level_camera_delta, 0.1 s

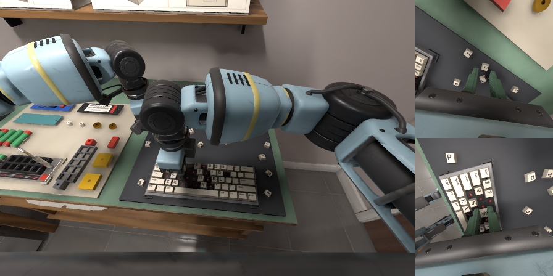R -71 377 198, 1 100 -1, 9 1 100, 17. L -189 371 358, 0 100 0, -29 0 96, 25. Base. Head 0 51. Camera 430, 0 78 62, 100 0 0

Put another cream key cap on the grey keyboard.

R497499498500500500496 L499500502500501501500 B500500500
